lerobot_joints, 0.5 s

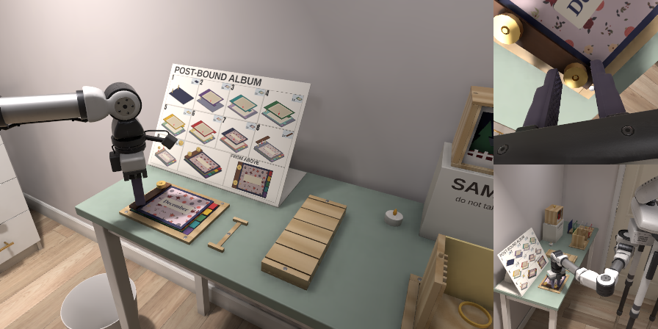R joints -76 86 96 120 96 87 5, 643 112 38, -1 -1 -100, -76 -65 1, 30. Torso joints 633. Base. Camera 131 -333 468, 83 29 -48, 34 -94 1
{"j1.pos": -75.6, "j2.pos": 86.0, "j3.pos": 95.7, "j4.pos": 119.5, "j5.pos": 95.8, "j6.pos": 87.1, "j7.pos": 5.4, "grip.pos": 28, "t1.pos": 632.6, "forward.pos": 0.0, "left.pos": 0.0, "turn_left.pos": 0.0}

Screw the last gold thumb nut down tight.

{"j1.pos": -75.5, "j2.pos": 83.5, "j3.pos": 94.1, "j4.pos": 119.2, "j5.pos": 97.1, "j6.pos": 89.9, "j7.pos": -59.5, "grip.pos": 28, "t1.pos": 632.1, "forward.pos": 0.0, "left.pos": -0.1, "turn_left.pos": 0.0}
